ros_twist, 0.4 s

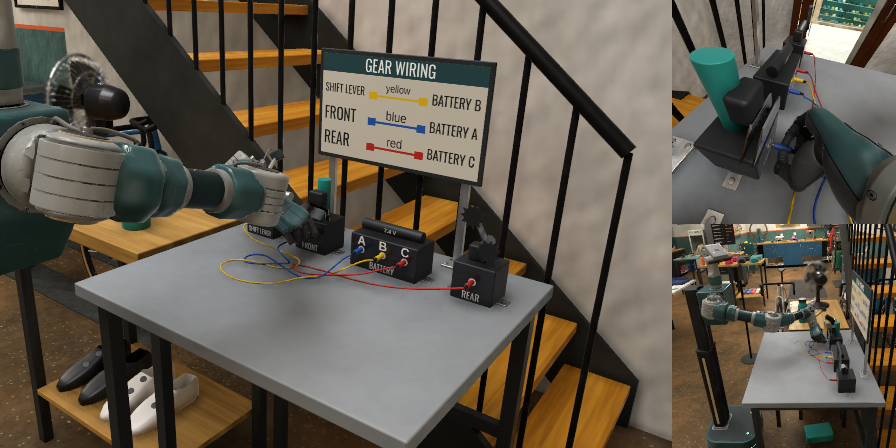R 695 -23 36, 47 -2 -88, -4 -100 0, 0, tips 18 36 106, 19 56 108, 7 45 64, -10 42 57, -22 41 52. Base. Camera -341 -846 545, 77 55 -33, 59 -81 4

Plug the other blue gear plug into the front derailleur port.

twist: {linear: {x: 0.018, y: 0.000, z: 0.001}, angular: {x: 0.00, y: 0.01, z: -0.07}}
gripper: {position: 0.000}
thumb: {thumb_x: 0.002, thumb_y: 0.022, thumb_z: -0.017}
index: {index_x: 0.004, index_y: -0.019, index_z: -0.016}
middle: {middle_x: 0.000, middle_y: 0.000, middle_z: -0.002}
ring: {ring_x: 0.000, ring_y: 0.000, ring_z: -0.003}
little: {little_x: 0.002, little_y: 0.000, little_z: -0.003}
cmd_vel: {linear: {x: 0.000, y: 0.000}, angular: {z: 0.000}}
